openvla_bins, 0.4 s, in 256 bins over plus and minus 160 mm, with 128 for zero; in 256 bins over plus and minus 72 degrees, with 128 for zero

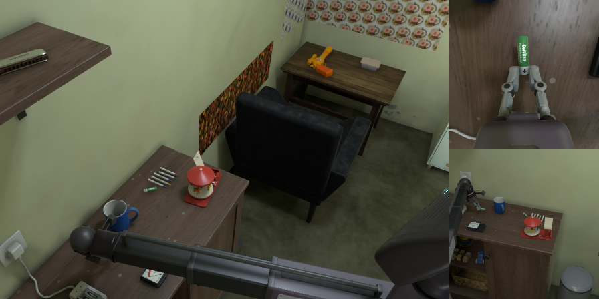R -369 333 1265, 9 44 89, 94 26 -23, 13. Camera 1163, 5 -74 -67

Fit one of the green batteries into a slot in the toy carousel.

129 113 115 128 128 128 1
